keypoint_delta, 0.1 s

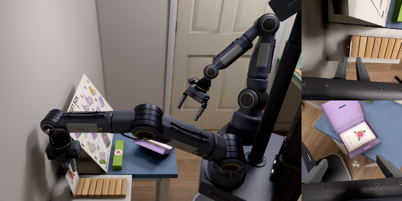R 190 738 998, -45 83 -33, -59 0 81, 110. L -294 754 655, 7 100 0, 100 -7 1, 18. Base. Camera 880, 1 56 83, 100 -1 0

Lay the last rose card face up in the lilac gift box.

R500500500 L500500500482502500518499500 B500500500
